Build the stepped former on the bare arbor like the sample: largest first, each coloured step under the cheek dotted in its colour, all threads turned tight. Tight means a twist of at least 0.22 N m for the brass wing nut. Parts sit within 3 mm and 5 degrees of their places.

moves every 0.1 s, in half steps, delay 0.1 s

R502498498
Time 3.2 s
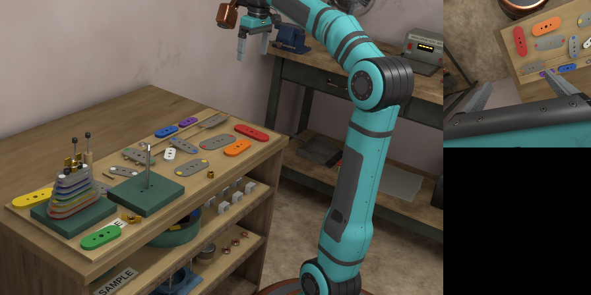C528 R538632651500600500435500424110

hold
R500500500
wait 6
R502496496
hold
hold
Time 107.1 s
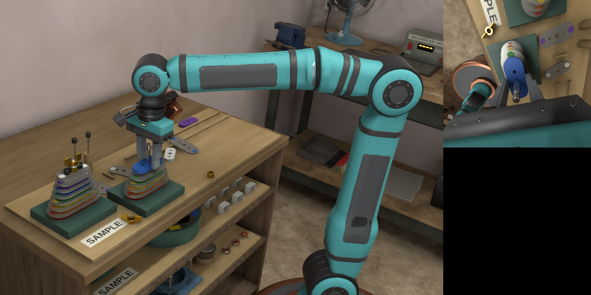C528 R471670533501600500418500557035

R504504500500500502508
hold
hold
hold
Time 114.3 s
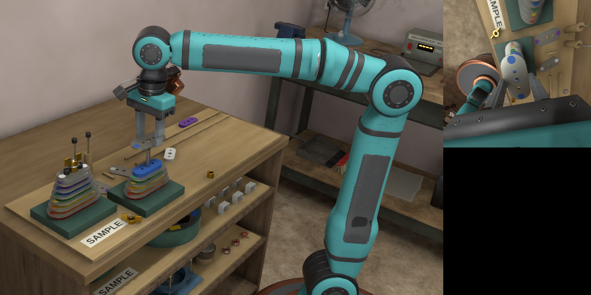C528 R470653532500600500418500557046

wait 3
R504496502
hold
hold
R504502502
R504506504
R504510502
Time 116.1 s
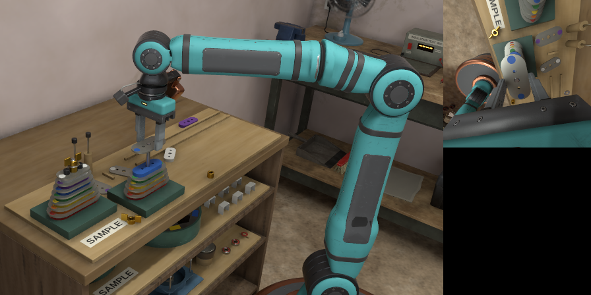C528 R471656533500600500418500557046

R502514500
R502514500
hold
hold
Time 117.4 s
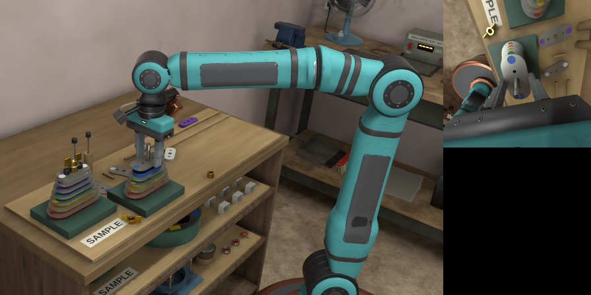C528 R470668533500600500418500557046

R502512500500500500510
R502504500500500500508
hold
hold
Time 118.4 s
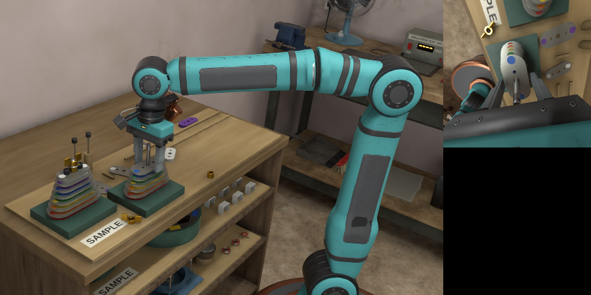C528 R471670533500600500418500557054

R502416502500500500460
R504396508500500500490
R510408544500502500490
R518440587500502502490
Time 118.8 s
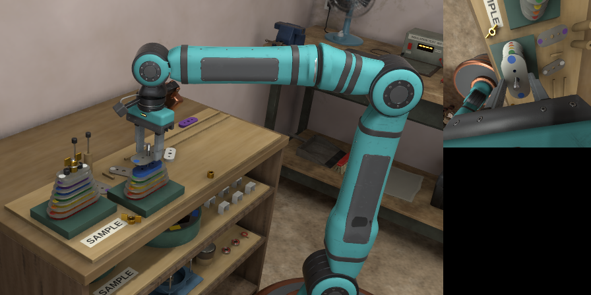C528 R471660533501600500418500557041

R524486627500502500472
R531518645
R531534645
R523530603
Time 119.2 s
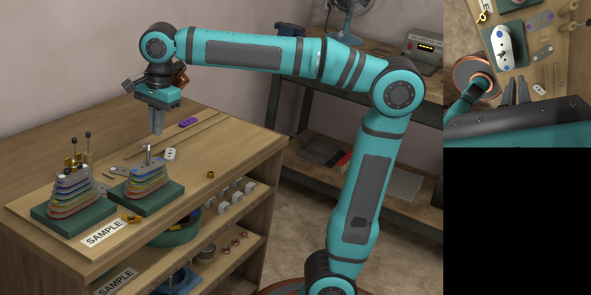C528 R473654549500600500418500557007

R515516557
hold
hold
hold
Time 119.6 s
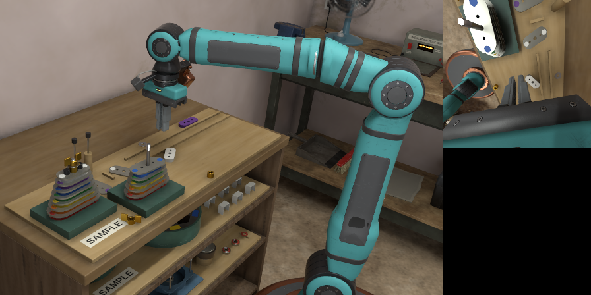C528 R476658562500600500418501558007

R502498500
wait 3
R501484486
R497470470500502500500
R493450446500504500500
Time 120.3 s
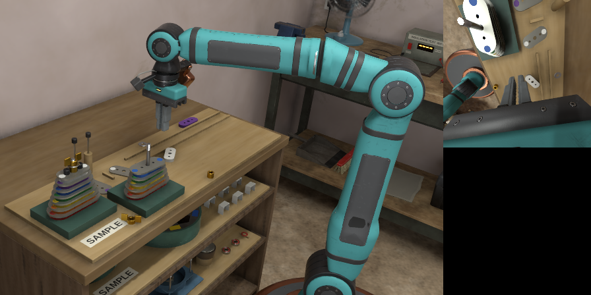C528 R476657561501600500418500558007

R488436426500506500540
R483430403500508500540
R480438385498510502538
R480476383498510502500
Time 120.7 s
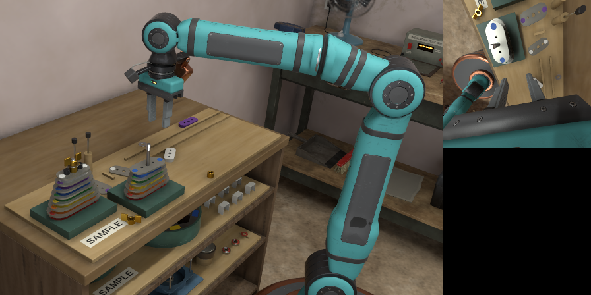C528 R474648549501600501420500560049

R483522393498508502500
R490568426
R496592460
R501588486
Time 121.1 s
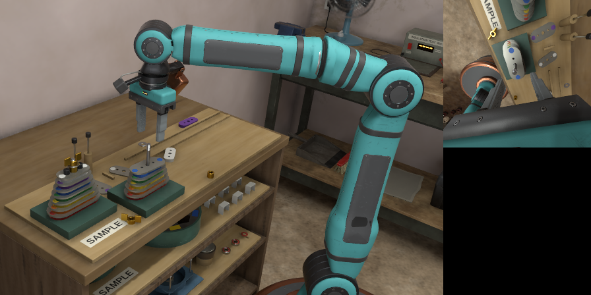C528 R471652533500600500423500564055

R502570498
R502542500
R502520500500500500500
hold
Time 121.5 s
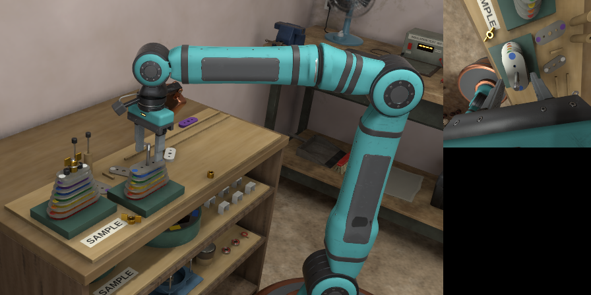C528 R470663533500600500423500564055

hold
hold
R504514500
R504530500
R504536500
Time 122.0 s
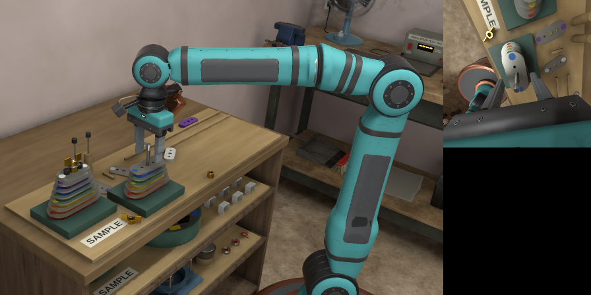C528 R470664532500600500423500564055

R502532500
R502518500
hold
hold
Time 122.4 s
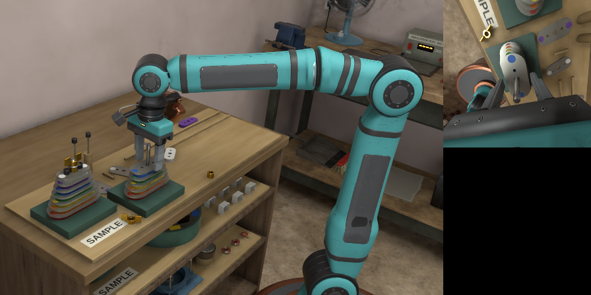C528 R471669532500600500423500564055

R502498500500500500460
R502498500500500500460
R502498500500500500460
R502498500500500500490
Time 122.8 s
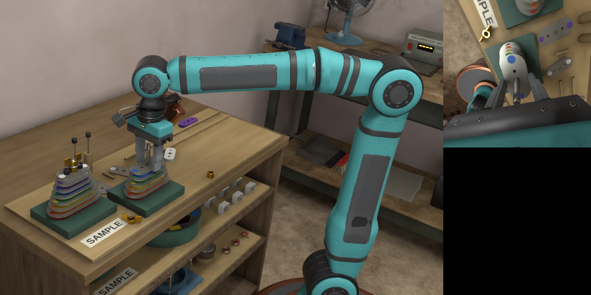C528 R470670532500600500423500564046

R502498500500500500490
R502498500500496500490
R502498500500490500500
R502498500500486500500
R502498500500486500500
hold
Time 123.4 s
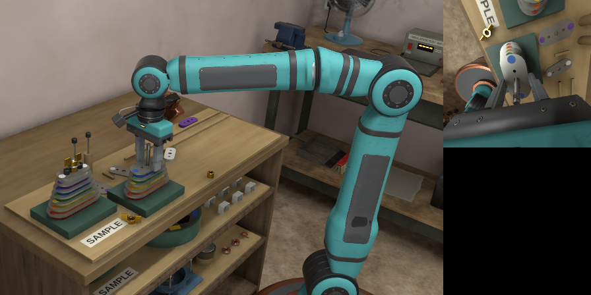C528 R470670532500600500421500561046

hold
R502498500500498502500
hold
hold
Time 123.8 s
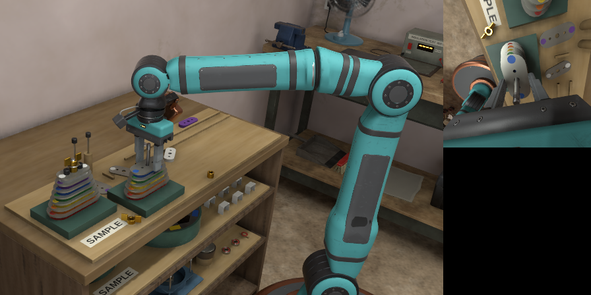C528 R470670532500600500418500558046

hold
R504498500500500500510
R504498500500500500509
hold
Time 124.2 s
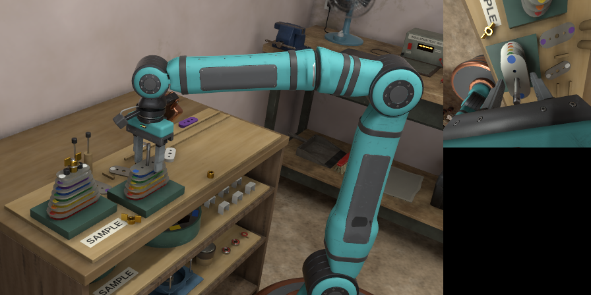C528 R470670532500600500418500557056

hold
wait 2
R502476500
R502452500
R502416500
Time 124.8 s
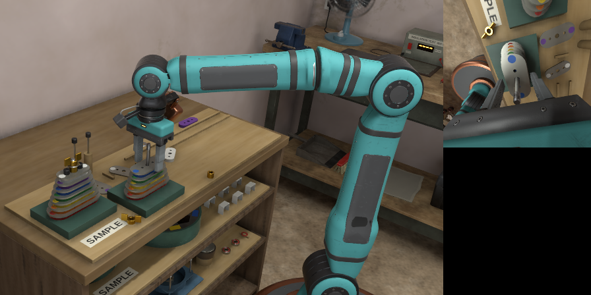C528 R470668532500600500418500557055

R504398508
R510408546
R518440589
R526484627
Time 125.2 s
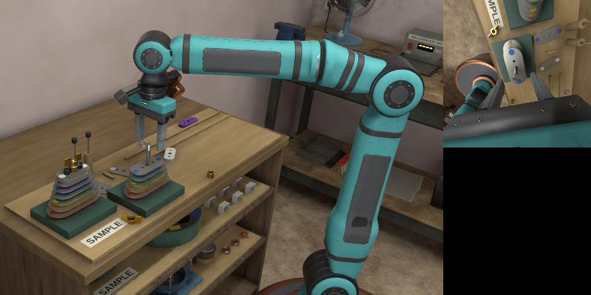C528 R471654536500600500418500557055

R531518645500502500460
R531538651500502500460
R532546655500502500460
R532546655502502500479
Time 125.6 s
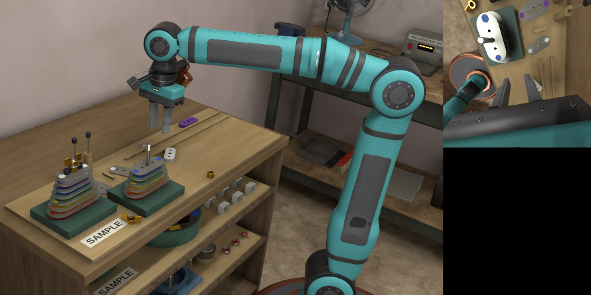C528 R475656558500600499418501558019

R532548655
R534548655
R532548655
R532548655
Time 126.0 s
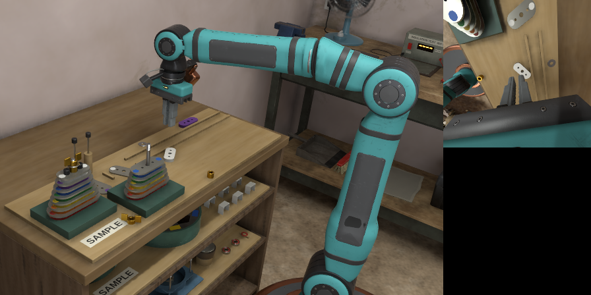C528 R480664583500600499419500558008

R532548655502502500500
R532548655
R532548655
R532550655
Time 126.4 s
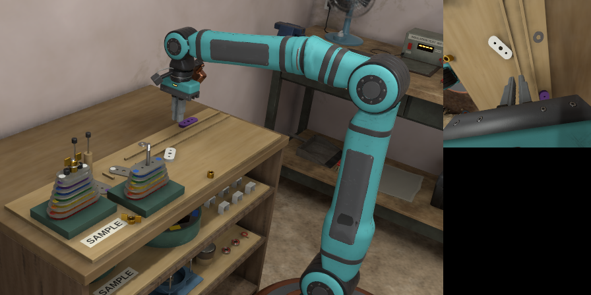C528 R484672608500600499419500559008

R531548653
R529546645502502500500
R527540633
R521532607
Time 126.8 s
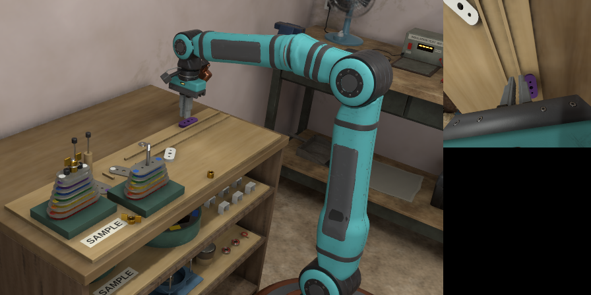C528 R489680632500600499420500559008

R518526579
R512514547
hold
hold
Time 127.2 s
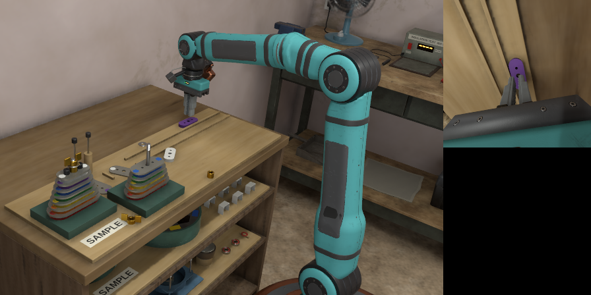C528 R492684645500600499420500560008

R500498500
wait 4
R500498496
hold
hold
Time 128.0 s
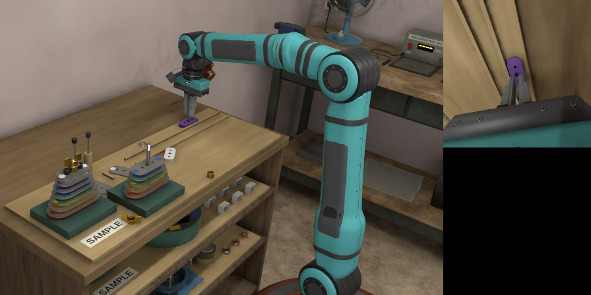C528 R492684645500600500420500560008

R500498498
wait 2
R502514498
R502528498
R502536498
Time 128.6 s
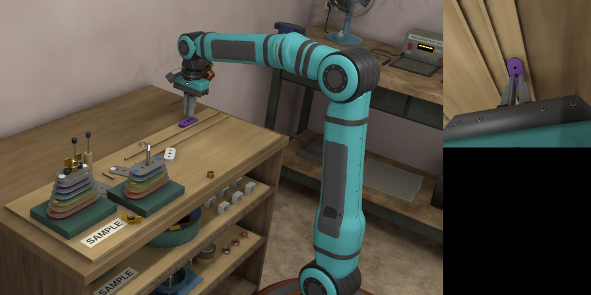C528 R491684645500600500420500560008

R500532500
R496520504
R490510506
R487502511
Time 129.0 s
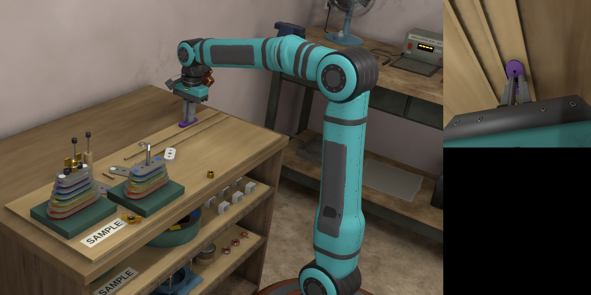C528 R491690645500600500420500560008

R485502511
R488502507
R494502502
hold
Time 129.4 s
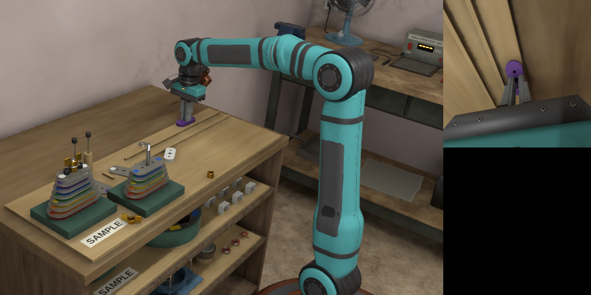C528 R489690647500600500420500560008

hold
R500492500
R500484500500500500532
R502476502
R504472502
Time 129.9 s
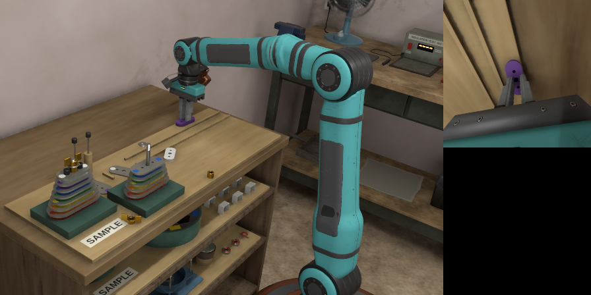C528 R488689647500600500420500560025

R504478502
hold
hold
hold
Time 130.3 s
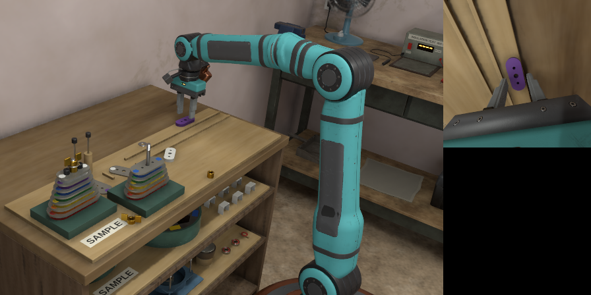C528 R489686648500600500420500560040

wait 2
R502510498
R502524498
R502532498
R502528498
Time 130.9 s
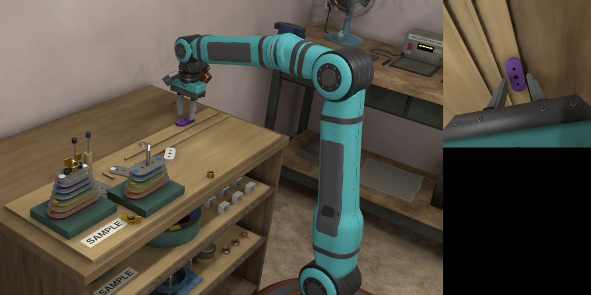C528 R489688648500600500420500560040

R502516498
hold
hold
R500498498500500500485
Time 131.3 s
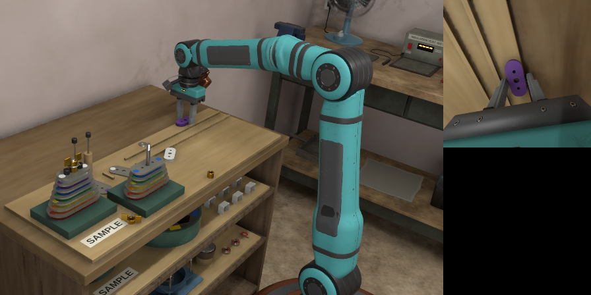C528 R489691647500600500420500560040

hold
hold
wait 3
R502480492500500500490
R499460478
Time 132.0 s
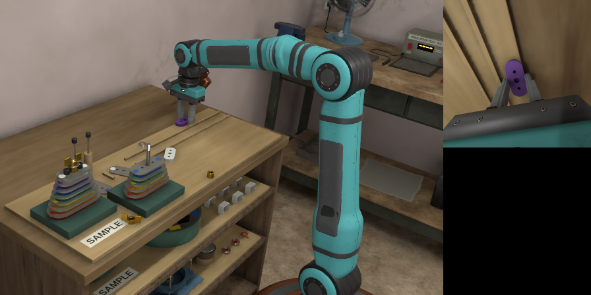C528 R489691647500600500420500560032

R493446444
R486442409
R480442377
R477442357500498500500
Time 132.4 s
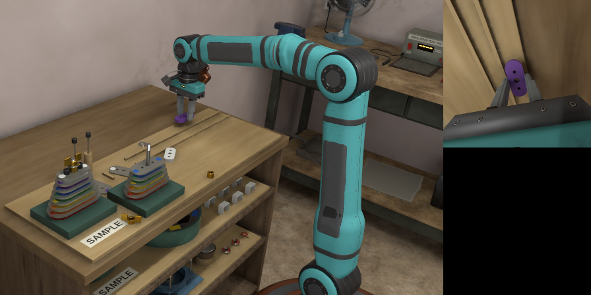C528 R488685641500600500420500560032

R477442349
R476442345
R476442343
R476442343
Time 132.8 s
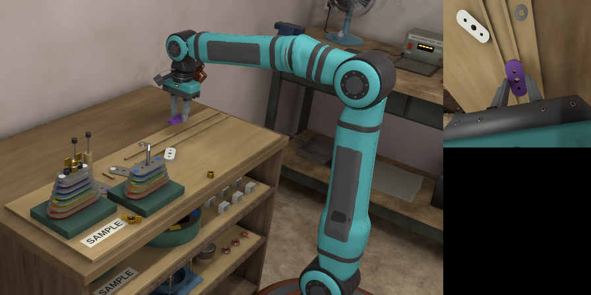C528 R484676618500600501419500559032

R476442343498498500500
R476444343
R476442343
R478442343
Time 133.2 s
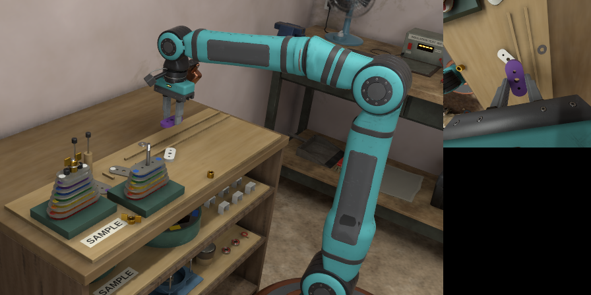C528 R480667592500600501419500559032

R478442343498498502500
R476442345
R477444349
R479446355
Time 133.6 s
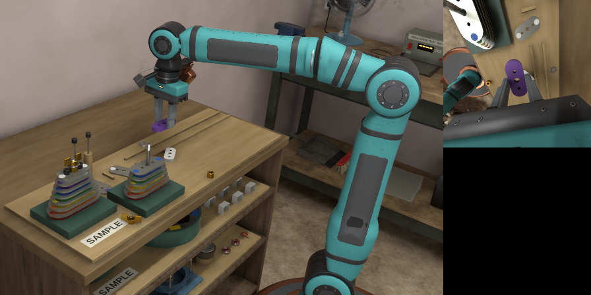C528 R476658567500600501419500558032

R479456367498498500500
R482468379
R485482399
R488494416
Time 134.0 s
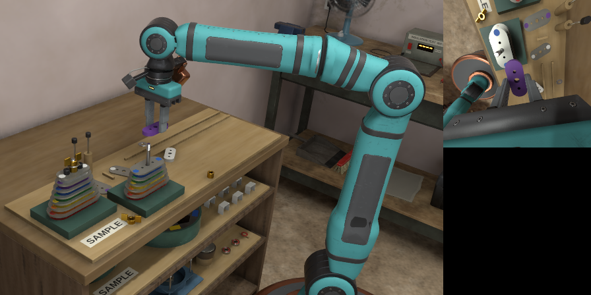C528 R472651545500600501418500557032

R493504438
R496510458
R499510476
hold
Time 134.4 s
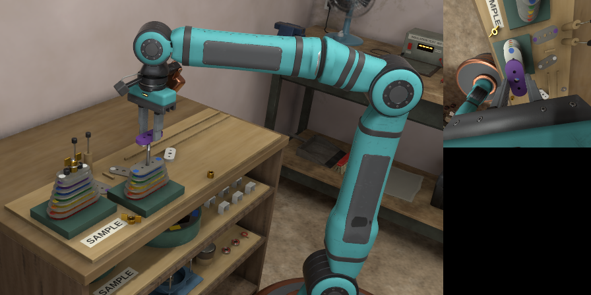C528 R470651534500600500418500557032

hold
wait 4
R504496502
hold
hold
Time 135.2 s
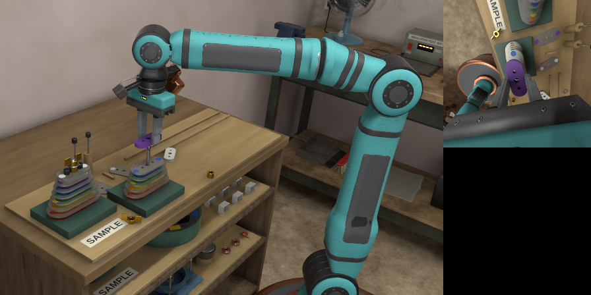C528 R470652532500600500418500557032

R504502502
R506506504
R504510502
R504508500
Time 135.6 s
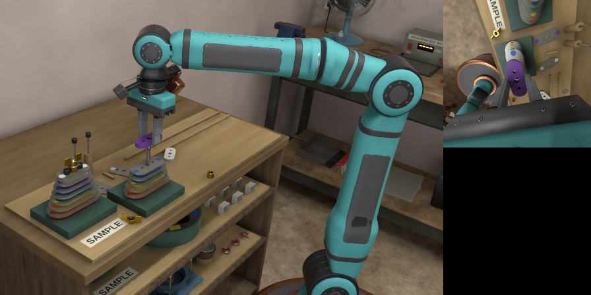C528 R470652533500600500418500557032

R502506498
hold
hold
hold
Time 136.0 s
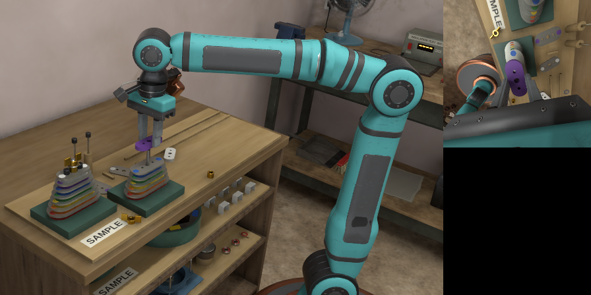C528 R471654533500600500418500557032

R502504500
R502512500
R502520500
R504520502
R504514502
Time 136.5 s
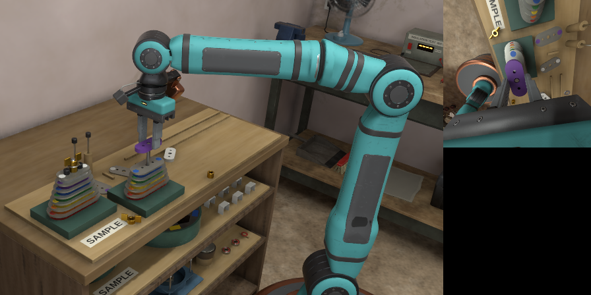C528 R470656532500600500418500557032

hold
R502500500
hold
hold
R502520500
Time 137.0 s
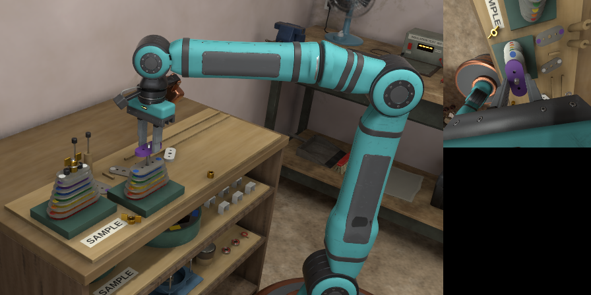C528 R470658533500600500418500557032

R504542500
R504556500
R504554500
R502536500
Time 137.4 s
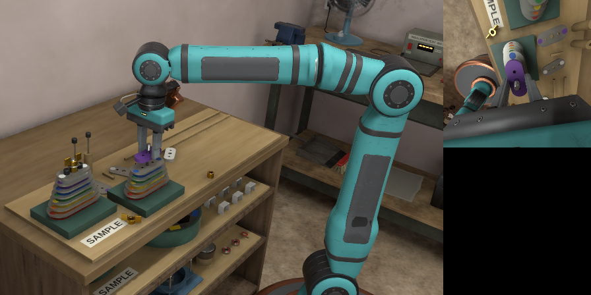C528 R470663533500600500418500557032

R502520500500500500510
R502506500500500500508
hold
hold
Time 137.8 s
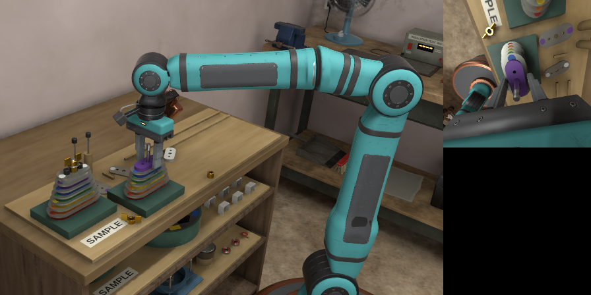C528 R470668533500600500418500557040

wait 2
R502476502
R502452502500498500512
R500416502500494500500
R494396502500486500500
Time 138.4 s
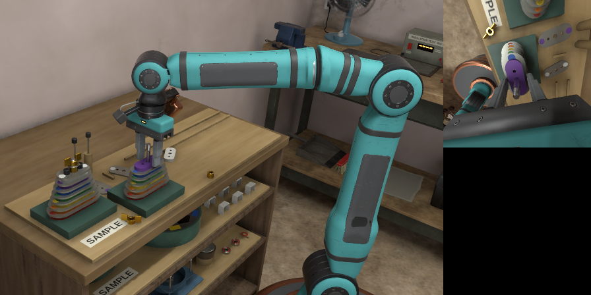C528 R470666533500600500418500557040

R480410503500468500500
R464440506500448500500
R452472508500432500500
R448490509500424500500
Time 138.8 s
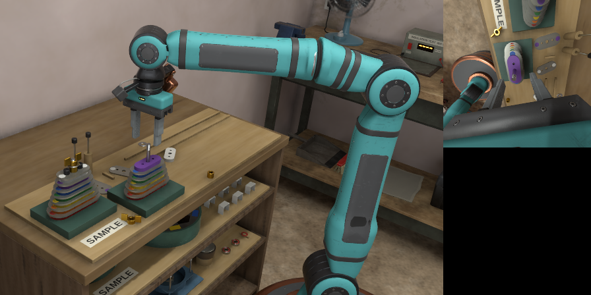C528 R468652533500600500411500545052

R450498508500422500500
R450508508500422502500
R450526510500424502500
R448546511500424502500
